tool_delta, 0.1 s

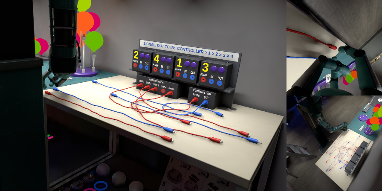R -401 328 1091, -53 81 25, -75 -58 33, 32, tips 0 30 107, 19 11 152, -19 11 152. Base. Camera 367, 2 29 96, 100 -8 0

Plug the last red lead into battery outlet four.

R501500501501501501501t500500500i500500500m500500500
